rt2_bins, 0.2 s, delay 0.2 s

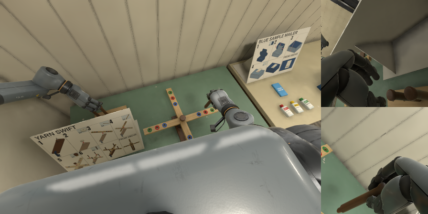R 346 -347 224, 37 -27 -89, 93 11 35, 9, tips 16 36 122, 25 62 124, 6 60 124, -13 56 121. L 495 252 184, 16 -33 -93, 84 54 -5, 34, tips 17 -22 124, 26 -72 124, 6 -72 125, -15 -73 121. Base. Head -14 64. Camera 110 -15 790, 42 -11 -90, -25 -97 0

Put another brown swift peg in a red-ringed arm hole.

0 128 128 128 128 128 128 255 128 128 128 128 128 128 128 128 128 128 128 128 128 128 128 128 128 128 165 128 128 128 128 128 128 128 128 128 128 128 128 128 128 128 128 128
